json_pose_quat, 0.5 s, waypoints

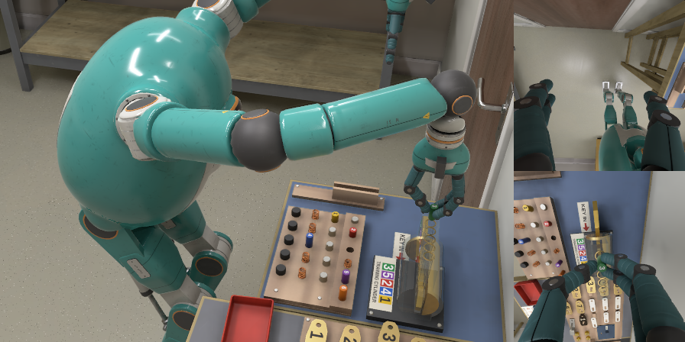R 605 -284 170, 4 0 -100, 100 -3 4, 3, tips 0 -10 145, 12 10 146, -12 9 147. L 495 223 203, 0 0 -100, 0 -100 0, 126, tips 0 75 145, 12 -74 147, -12 -74 147. Base. Camera 492 -1180 974, -17 74 -65, 98 22 0
{"right": {"position": [0.605, -0.284, 0.170], "rotation": [0.017, 0.716, 0.698, 0.014], "gripper": 0.003, "thumb": [0.000, -0.010, 0.145], "index": [0.012, 0.010, 0.146], "middle": [-0.012, 0.009, 0.147]}, "left": {"position": [0.495, 0.223, 0.203], "rotation": [0.000, 1.000, 0.001, 0.000], "gripper": 0.126, "thumb": [0.000, 0.075, 0.145], "index": [0.012, -0.074, 0.147], "middle": [-0.012, -0.074, 0.147]}, "base": [0.000, 0.000, 0.000]}

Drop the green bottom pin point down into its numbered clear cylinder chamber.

{"right": {"position": [0.605, -0.283, 0.152], "gripper": 0.000, "thumb": [0.000, -0.004, 0.143], "index": [0.012, 0.005, 0.144], "middle": [-0.012, 0.004, 0.145]}}
